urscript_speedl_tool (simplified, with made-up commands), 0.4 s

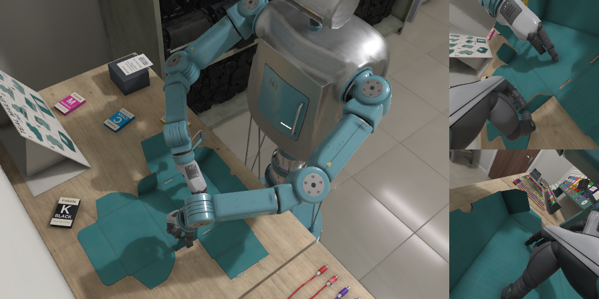R -26 1155 751, 1 100 -1, 44 -1 -90, 68, tips 15 -11 121, 16 101 125, 6 43 74. L -64 1125 581, 3 96 -29, 65 -24 -72, 4, tips 18 -31 106, 18 -57 108, 7 -43 74. Base. Camera 1169, 4 77 63, 100 -5 0

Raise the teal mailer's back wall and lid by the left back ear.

right: speedl(in_tool([0.000, 0.000, 0.000, 0.00, 0.00, 0.00]), a=5)
right: rq_move(112)
right: set_thumb([0.002, -0.001, 0.001])
right: set_index([-0.003, 0.000, -0.002])
right: set_middle([0.000, 0.000, 0.000])
left: speedl(in_tool([0.000, 0.000, 0.000, 0.00, 0.00, 0.00]), a=5)
left: rq_move(254)
left: set_thumb([0.000, -0.012, 0.000])
left: set_index([0.003, 0.007, 0.000])
left: set_middle([0.000, 0.000, 0.000])
set_base([0.000, 0.000, 0.000])
